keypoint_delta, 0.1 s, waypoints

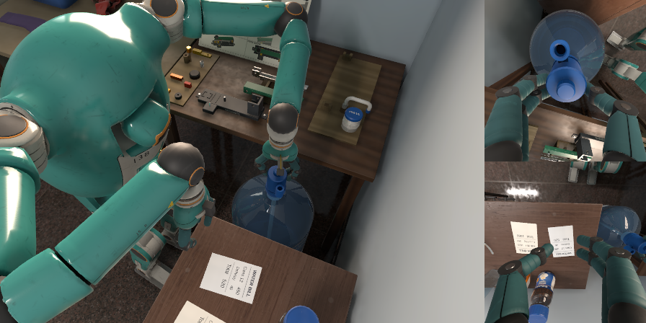R -95 691 316, 0 100 0, 33 0 94, 35, tips 0 -27 145, 12 25 147, -12 25 147. L 98 854 566, 3 100 2, -99 2 11, 45, tips 0 34 145, 12 -32 147, -12 -26 147. Base. Camera 963, 0 82 58, 100 0 0

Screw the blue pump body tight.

R499500497498501500501500508t500500500i500500500m500501499 L495500491513499505479501487t500482496i500525493m500520494 B500500500
